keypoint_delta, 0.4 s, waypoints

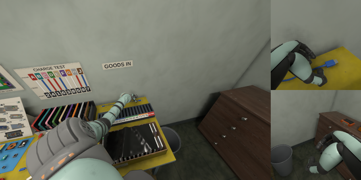R 455 447 -21, -40 82 40, 71 0 70, 14, tips 14 21 91, 14 58 92, 6 37 62. L -12 632 659, 56 82 13, 21 0 -98, 19, tips 14 -17 91, 14 -60 92, 5 -37 62. Base. Head 43 35. Camera 1462, -2 61 79, 100 4 0

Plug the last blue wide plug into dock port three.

R500500500t500500500i500501500m500500500 L502501501500500503502500495t500497499i500504500m500500499 B500500500
